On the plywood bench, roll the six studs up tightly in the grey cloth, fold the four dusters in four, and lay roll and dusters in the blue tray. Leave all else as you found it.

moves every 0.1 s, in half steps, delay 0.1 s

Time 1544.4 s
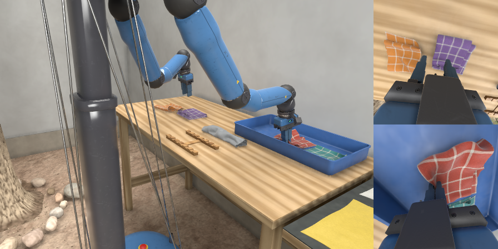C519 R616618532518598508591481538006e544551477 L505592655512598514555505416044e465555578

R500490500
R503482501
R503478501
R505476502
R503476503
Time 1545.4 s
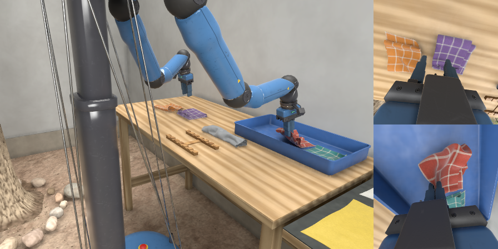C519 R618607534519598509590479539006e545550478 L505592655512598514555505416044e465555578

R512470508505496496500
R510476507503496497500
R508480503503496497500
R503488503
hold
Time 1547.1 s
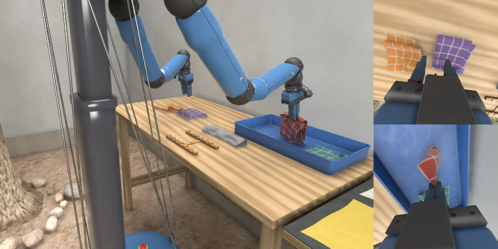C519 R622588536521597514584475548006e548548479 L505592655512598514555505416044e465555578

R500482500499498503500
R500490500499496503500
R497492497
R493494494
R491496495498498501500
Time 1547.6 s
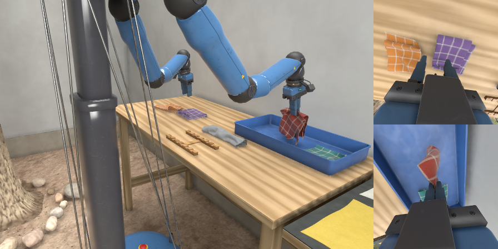C519 R622584536519597513583477551006e549546480 L505592655512598514555505416044e465555578

R488496492
R485494491498498501500
R484496489
R484496489499498503500
R484496489
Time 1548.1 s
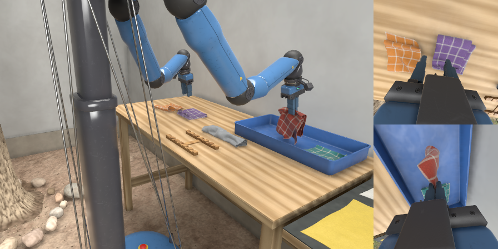C519 R618583534519597512582478552006e547548478 L505592655512598514555505416044e465555578

R484498489
R482498488498500501500
R484496489496498502500
R484498489
R487500490499500503500
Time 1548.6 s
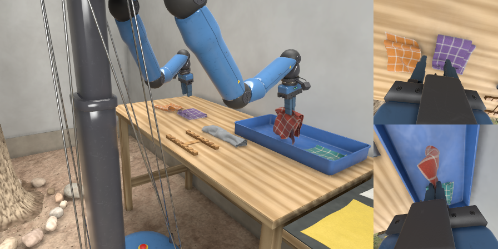C519 R614582531517598511582480553006e545551477 L505592655512598514554505416044e465555578

R490500491
R490498493
hold
hold
hold
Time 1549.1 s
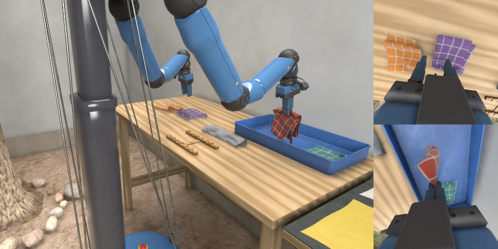C519 R611582529516598510582481553006e543552476 L505592655512598514554505416044e465555578

hold
hold
hold
hold
hold
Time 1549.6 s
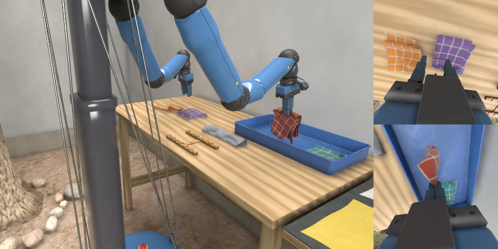C519 R611582529516598510582481553006e543552476 L505592655512598514555505416044e465555578

hold
hold
hold
hold
hold
R500504500
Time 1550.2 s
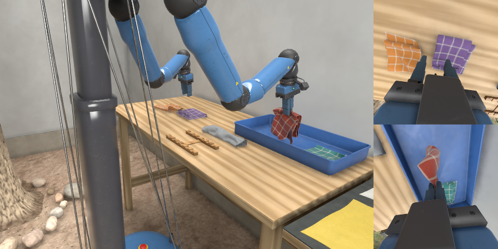C519 R611582529516598510582481553006e543552476 L505592655512598514555505416044e465555578

R500508500
R500514500
R502516499
R503516501
R503514501
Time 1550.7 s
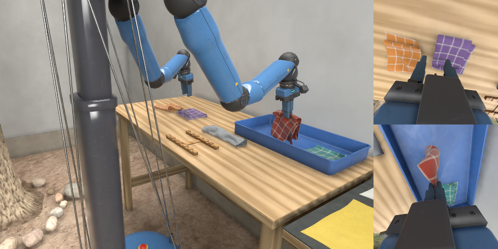C519 R612585529516598510582481553006e543553475 L505592655512598514555505416044e465555578

R503514503
R507514506
R510510509
R512510508
R515512509
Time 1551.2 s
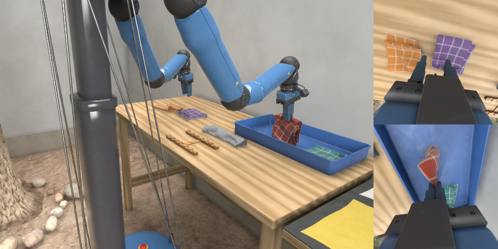C519 R613589530516598510582481553006e544552476 L505592655512598514555505416044e465555578

R515512509
R517512510
R517512510
R518512512
R518514512
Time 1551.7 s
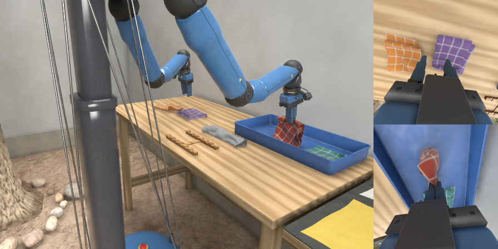C519 R618593533516598510582481553006e547549478 L505592655512598514555505416044e465555578

R516514512
R516514512
R516516511
R517516510
R516516511
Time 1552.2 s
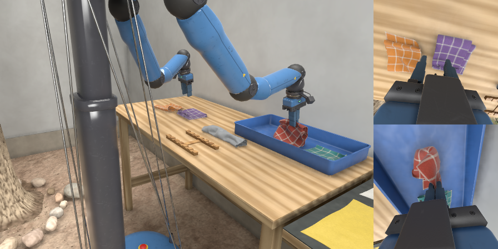C519 R623597537516598510582481553006e551545481 L505592655512598514555505416044e465555578

R516518511501500497500
R515520509
R515518509503500497500
R515518509
R512520508
